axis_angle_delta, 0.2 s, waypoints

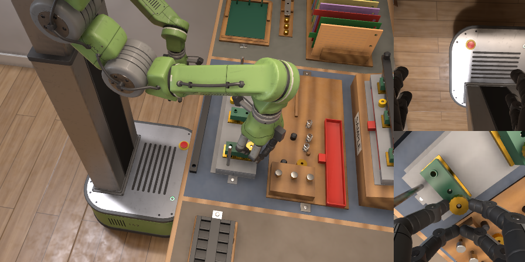R 414 -247 892, 0 1 -100, 60 80 1, 20, tips 18 -18 147, 18 18 146, -18 7 143, -18 -7 143. L 126 179 603, 0 0 -100, 0 -100 0, 126, tips 18 74 147, 18 -74 147, -18 -74 147, -18 74 147. Base. Camera 357 -750 1692, -10 55 -83, 99 17 -1

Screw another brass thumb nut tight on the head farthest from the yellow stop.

right position: -0.1 -0.1 0.0; rotation: 0.00 0.00 -1.00 5.0; gripper: 2.1; thumb: 0.0 -0.1 0.0; index: 0.0 0.1 0.0; middle: 0.0 0.1 0.0; ring: 0.0 -0.1 0.0
left position: 0.0 0.0 0.0
base: 0.0 0.0 0.0
